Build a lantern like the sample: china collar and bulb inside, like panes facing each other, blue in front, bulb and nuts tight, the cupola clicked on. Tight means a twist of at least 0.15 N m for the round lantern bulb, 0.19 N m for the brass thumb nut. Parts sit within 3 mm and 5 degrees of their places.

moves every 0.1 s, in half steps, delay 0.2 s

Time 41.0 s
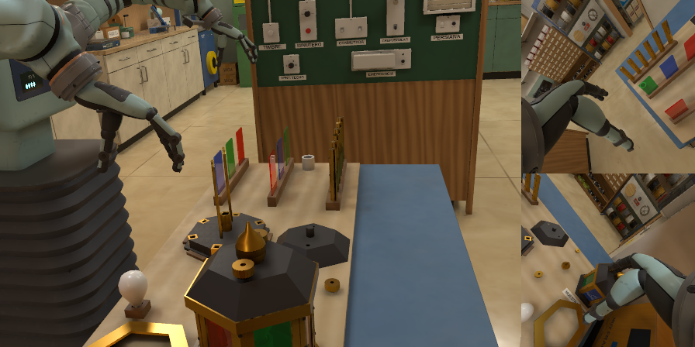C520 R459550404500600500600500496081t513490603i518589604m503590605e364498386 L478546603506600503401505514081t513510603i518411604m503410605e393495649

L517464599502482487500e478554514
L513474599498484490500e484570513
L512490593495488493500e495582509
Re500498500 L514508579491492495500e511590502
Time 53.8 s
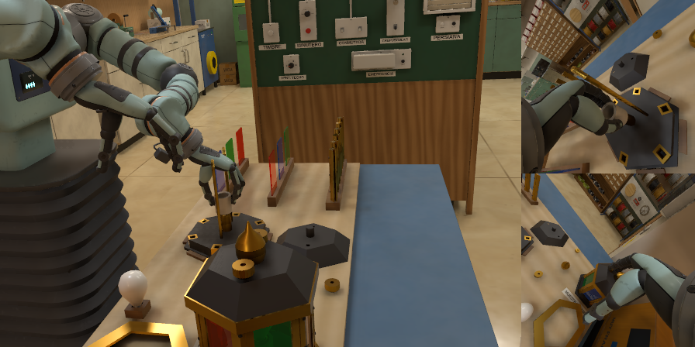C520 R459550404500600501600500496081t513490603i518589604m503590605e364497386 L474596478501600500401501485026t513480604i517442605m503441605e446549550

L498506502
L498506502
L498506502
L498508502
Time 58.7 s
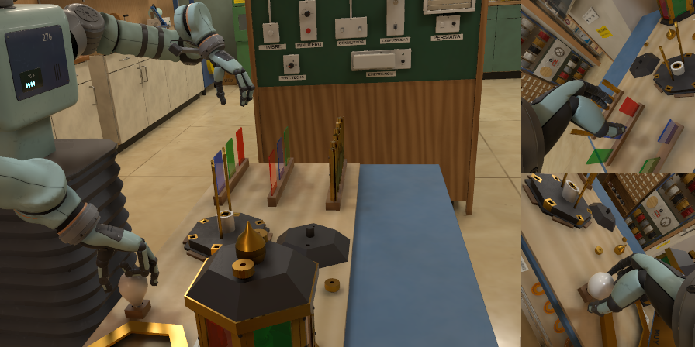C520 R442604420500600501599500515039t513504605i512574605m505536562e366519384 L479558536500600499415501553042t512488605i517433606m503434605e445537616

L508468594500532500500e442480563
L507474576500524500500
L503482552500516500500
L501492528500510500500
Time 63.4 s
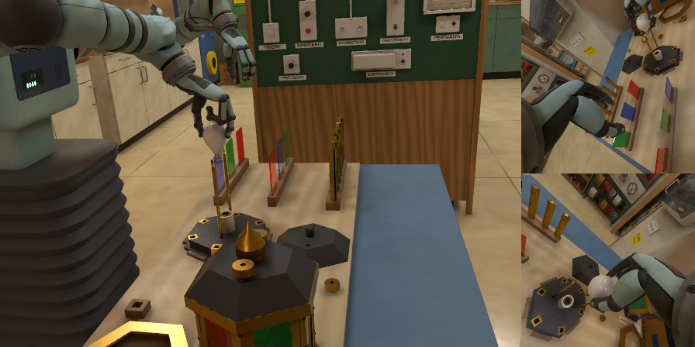C520 R474563478500600500593500464028t513511604i513564605m505537554e424501419 L482550562500600499435501576042t512488605i517433606m503434605e427530637

R500542500e508510509
R498540498e508514511
R495540497e508518511
R498540498e508514511
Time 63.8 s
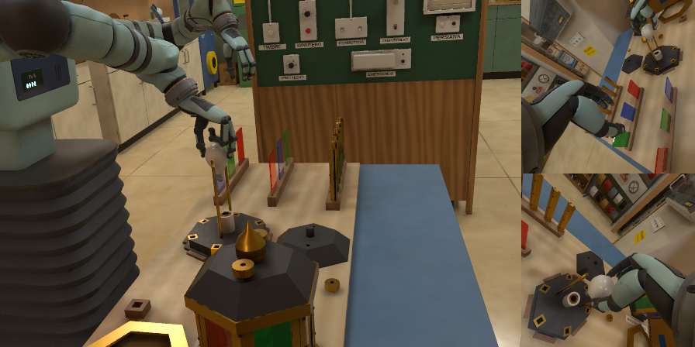C520 R474573478500600500593500464028t513511604i513564605m505537554e426504421 L482550562500600499435501576042t512488605i517433606m503434605e427530637

R498542498e508518511
R498538498e505522505
R498534498e505516507
R498518498e506506509
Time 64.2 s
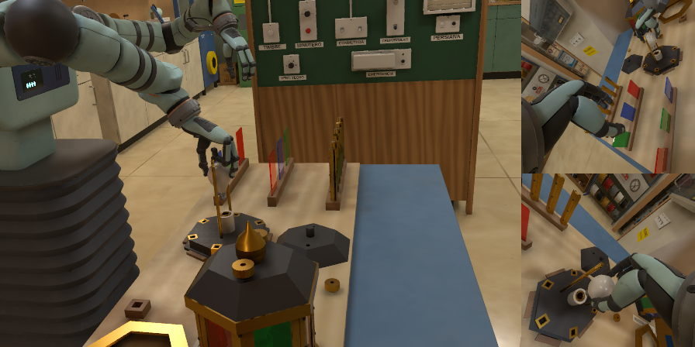C520 R474583478500600500593500464028t513511604i513564605m505537554e428507423 L482550562500600499435501576042t512488605i517433606m503434605e427530637

R496504499
hold
hold
hold
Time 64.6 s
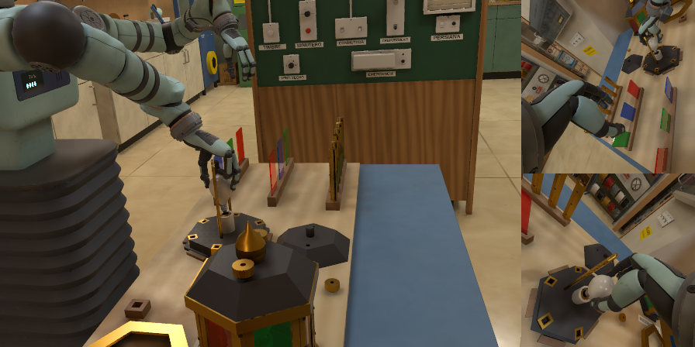C520 R474588478500600500593500464028t513511604i513564605m505537554e428509425 L482550562500600499435501576042t512488605i517433606m503434605e427530637

hold
hold
R497496496
Rt501507500i500493499
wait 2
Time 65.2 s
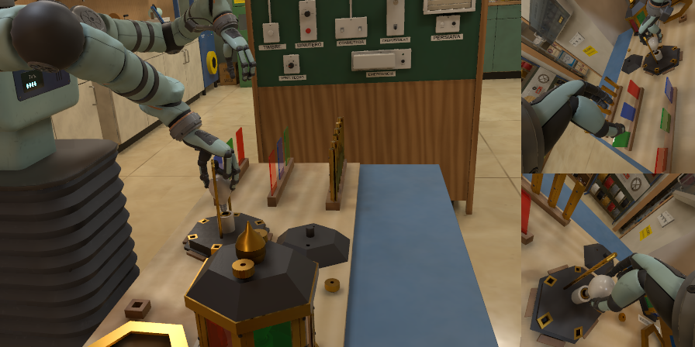C520 R474588478500600500593500464028t513511604i513564605m505537554e428509424 L482550562500600499435501576042t512488605i517433606m503434605e427530637

R500498500
R500502500
R498506500
R498506500
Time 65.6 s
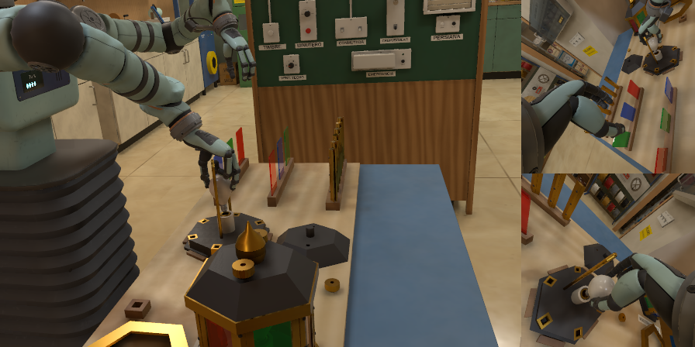C520 R474588478500600500593500464028t513510605i512564605m505537554e428509424 L482550562500600499435501576042t512488605i517433606m503434605e427530637

R498506498
R498508498e503502506
R498508498e503498508
R498508498e503496508
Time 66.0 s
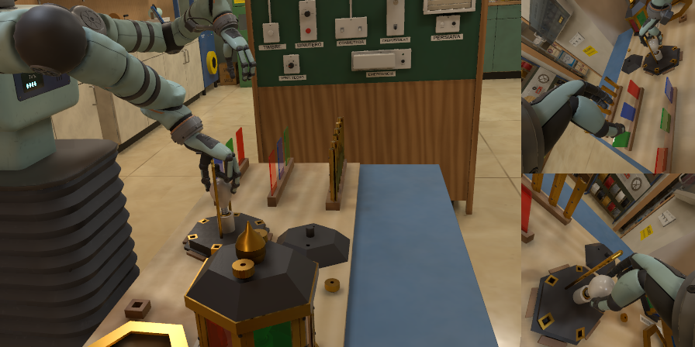C520 R474590478500600500593500464028t513510605i512564605m505537554e429510425 L482550562500600499435501576042t512488605i517433606m503434605e427530637

R498504498e503496508
hold
hold
hold
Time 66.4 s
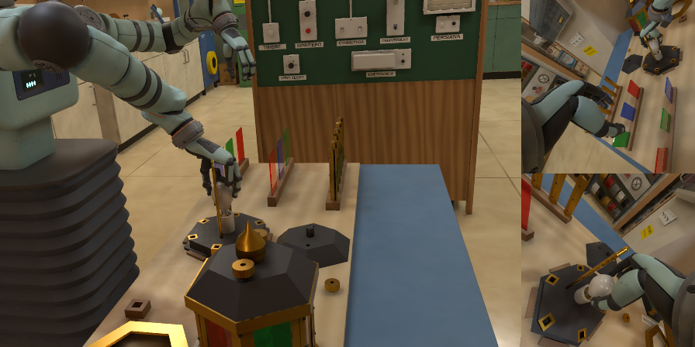C520 R475592478500600500593500464027t513512605i512565605m505537554e429509427 L482550562500600499435501576042t512488605i517433606m503434605e427530637

Rt500503500i500497500m500500501
Rt500496500i500504500m500500502
Rt498495500i502504500m500500503
Rt492497500i508502500
R498498498t485501500i514498500m500500502
Rt483506500i516495500
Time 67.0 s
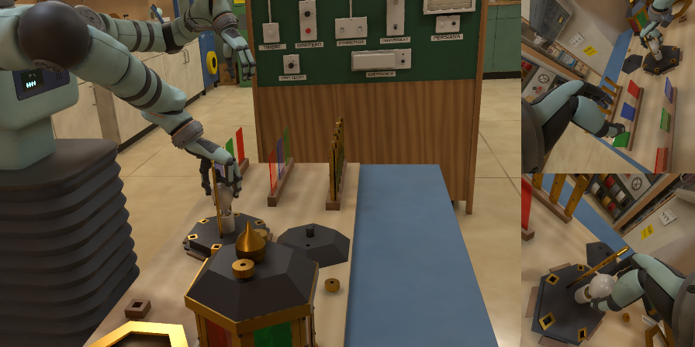C520 R474592478500600500593500464032t512508605i513568605m505537556e429509427 L482550562500600499435501576042t512488605i517433606m503434605e427530637

Rt488507500i512493500m500500501
Rt496509500i504492500m500500501
Rt503510501i498491499m500500501
Rt506511500i495490498m500500501
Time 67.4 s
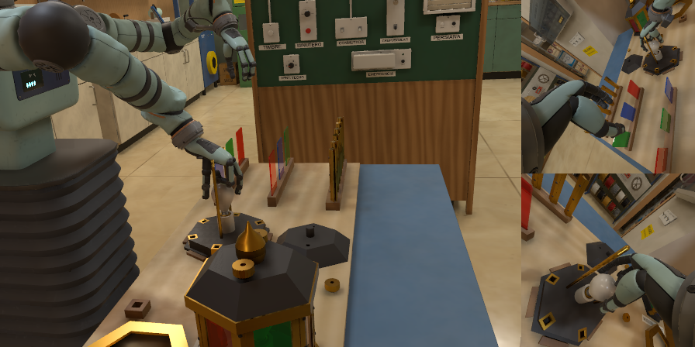C520 R474592478500600500593500464025t494513604i531563606m505537558e429509427 L482550562500600499435501576042t512488605i517433606m503434605e427530637

Rt507507501i495493499
Rt507505500i495494499m500500501
Rt508504500i494495499
Rt509504500i492495499
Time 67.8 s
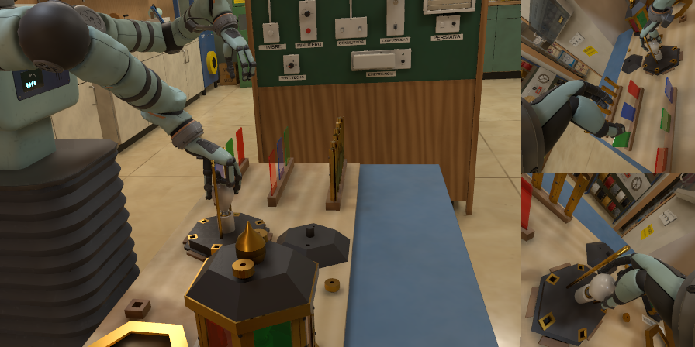C520 R474592478500600500593500464018t497518605i529559605m505537559e429509427 L482550562500600499435501576042t512488605i517433606m503434605e427530637

Rt510504500i491495499
Rt511505499i491495498
Rt511506499i492494498
Rt510507499i493493499
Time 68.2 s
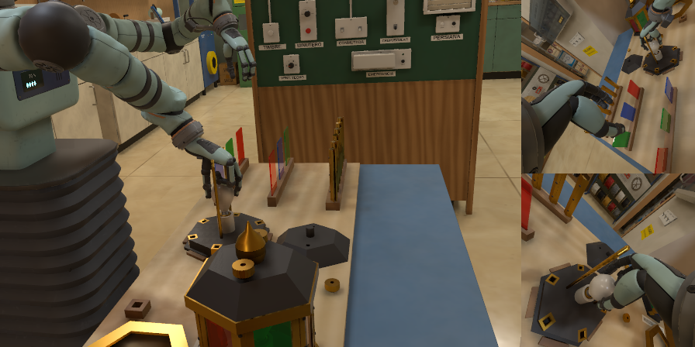C520 R474592478500600500593500464024t503514605i522563606m505537560e429509427 L482550562500600499435501576042t512488605i517433606m503434605e427530637

Rt508507499i495492499
Rt504498500i497500500
Rt501495500i498503500
Rt500495500i500504500
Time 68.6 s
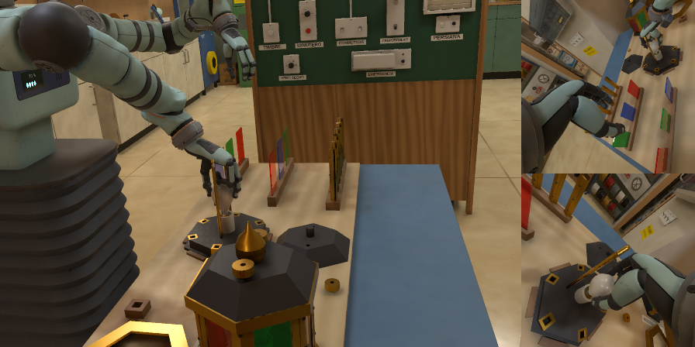C520 R474592478500600500593500464026t513513605i513565605m505537560e429510427 L482550562500600499435501576042t512488605i517433606m503434605e427530637

Rt495497500i505503500
Rt488500500i512499500
R498498498t483504500i516495500
Rt485507499i515493500
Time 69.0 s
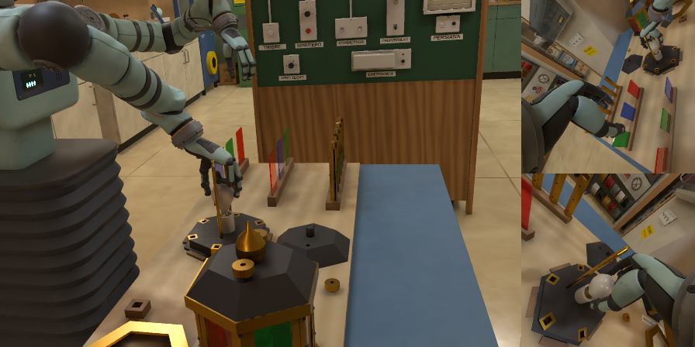C520 R474592478500600500593500464033t510508605i515569605m505537560e429509427 L482550562500600499435501576042t512488605i517433606m503434605e427530637

Rt492508499i507493499
Rt501510500i500491499
Rt505511501i495490499
Rt507507501i495492499
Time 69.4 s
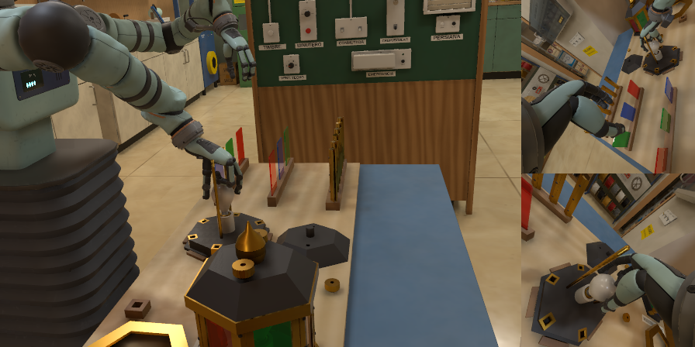C520 R474592478500600500593500464022t494515604i531561605m505537560e429509427 L482550562500600499435501576042t512488605i517433606m503434605e427530637

Rt507505501i495494499
Rt508505500i494494499
Rt509504500i493495499
Rt510504500i492495499
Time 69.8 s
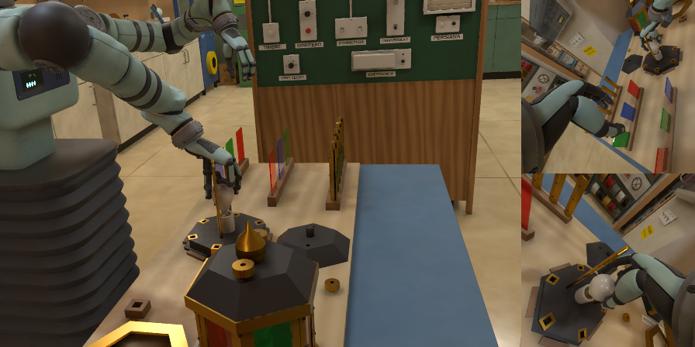C520 R474592478500600500593500464019t497518605i529560605m505537560e429509427 L482550562500600499435501576042t512488605i517433606m503434605e427530637

Rt511504499i491495498
Rt511505499i491494498
Rt511506499i492493499
Rt509507499i494492499
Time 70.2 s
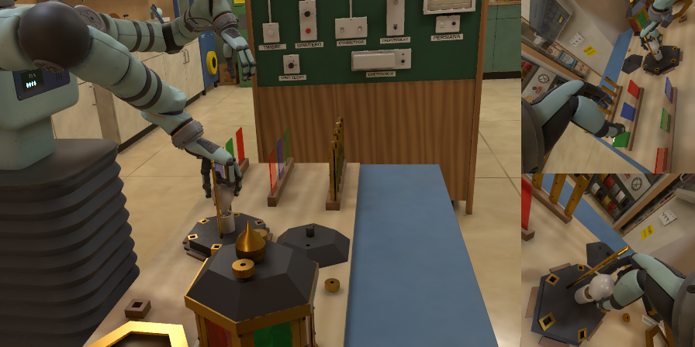C520 R474592478500600500593500464025t505514605i521564605m505537560e429509427 L482550562500600499435501576042t512488605i517433606m503434605e427530637

Rt504499500i495500500
Rt502496500i498502500
Rt500495500i499504500
Rt498496500i503503500
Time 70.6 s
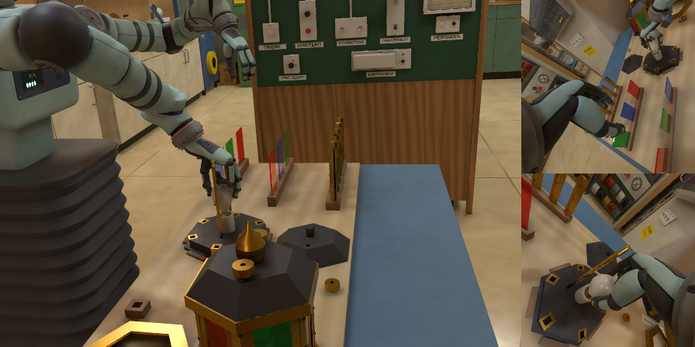C520 R474592478500600500593500464028t513512605i512567605m505537560e429510427 L482550562500600499435501576042t512488605i517433606m503434605e427530637

Rt491499500i509500500
Rt484503500i515496500
Rt483506499i516494500
Rt489508499i510493499
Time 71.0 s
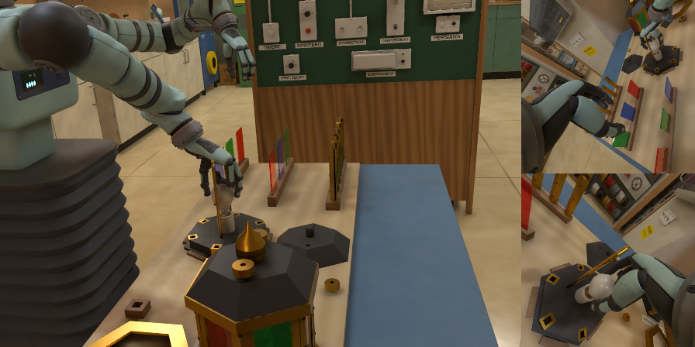C520 R474592478500600500593500464033t508508605i518569605m505537560e429509427 L482550562500600499435501576042t512488605i517433606m503434605e427530637

Rt498509500i503492499
Rt504510501i497490499
Rt506510500i495490499
Rt506506501i495493500
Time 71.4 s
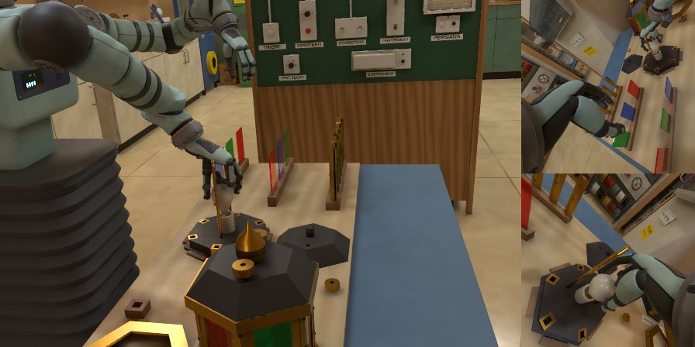C520 R474592478500600500593500464020t495517604i531560605m505537560e429509427 L482550562500600499435501576042t512488605i517433606m503434605e427530637

Rt507505500i495494499
Rt508504500i493495499
Rt510504500i492495499
Rt511504500i491495499
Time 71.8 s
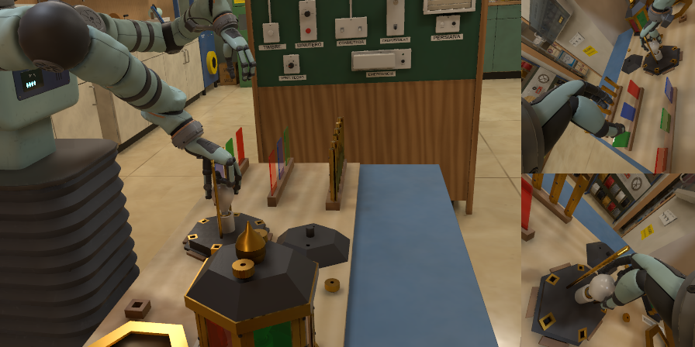C520 R474592478500600500593500464019t498517605i528560605m505537560e429509427 L482550562500600499435501576042t512488605i517433606m503434605e427530637

Rt511505499i491494498
Rt511506499i492493498
Rt510507499i493492499
Ri495492499
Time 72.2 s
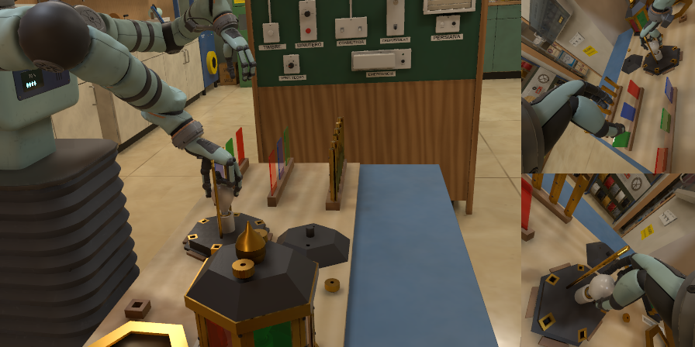C520 R474592478500600500593500464025t507513605i519564606m505537560e429509427 L482550562500600499435501576042t512488605i517433606m503434605e427530637

Rt503498500i497501500
Rt501495500i499504500
Rt499495500i501504500
Rt493497500i506502500
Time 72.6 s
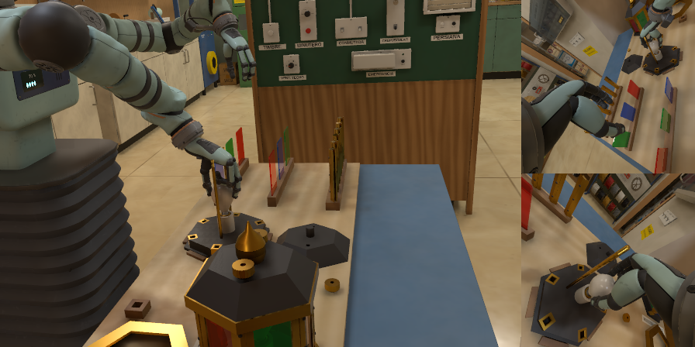C520 R474592478500600500593500464028t513512605i512566605m505537560e429509427 L482550562500600499435501576042t512488605i517433606m503434605e427530637

R498498498t486501500i513498500
Rt483505500i517495500
Rt486507499i513493500
Rt495508499i506492499
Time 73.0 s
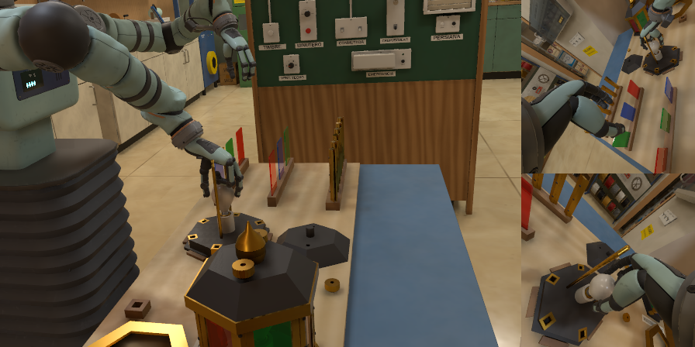C520 R474592478500600500593500464032t503508605i522568606m505537560e429510427 L482550562500600499435501576042t512488605i517433606m503434605e427530637

Rt502510500i499491499
Rt505511501i495490499
Rt507506501
Ri495494499
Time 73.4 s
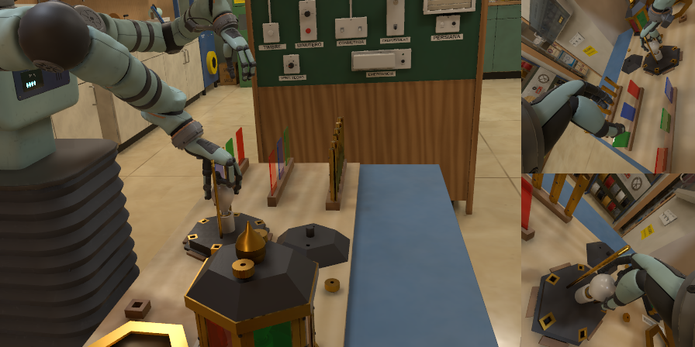C520 R474592478500600500593500464018t496518605i530559605m505537560e429510427 L482550562500600499435501576042t512488605i517433606m503434605e427530637

Rt508504500i494494499
Rt509504500i492495499
Rt510504499i491495498
Rt511505499i491495498
